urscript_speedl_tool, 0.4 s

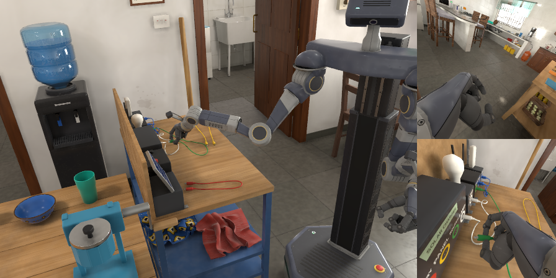R -214 749 1410, -40 91 -8, -19 0 98, 0, tips 17 35 106, 25 55 107, 6 44 63, -10 41 57, -22 41 52. L 451 664 709, -82 57 3, 3 0 100, 12, tips 17 -28 107, 18 -67 107, 6 -43 74, -10 -40 66, -22 -40 59. Base. Camera 815, -3 46 89, 100 6 0

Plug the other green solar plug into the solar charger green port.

speedl(in_tool([0.036, 0.018, 0.078, 0.10, -0.01, -0.22]), a=5) # right
rq_move(255) # right
set_thumb([0.002, 0.013, -0.012]) # right
set_index([0.002, -0.013, -0.011]) # right
set_middle([0.000, 0.000, 0.000]) # right
set_ring([0.001, 0.005, -0.002]) # right
set_little([-0.001, 0.002, -0.002]) # right
speedl(in_tool([0.000, 0.000, 0.000, 0.00, 0.00, 0.00]), a=5) # left
rq_move(221) # left
set_thumb([0.000, 0.000, 0.000]) # left
set_index([0.000, 0.000, 0.000]) # left
set_middle([0.000, 0.000, 0.000]) # left
set_ring([0.000, 0.000, 0.000]) # left
set_little([0.000, 0.000, 0.000]) # left
set_base([0.000, 0.000, 0.000])
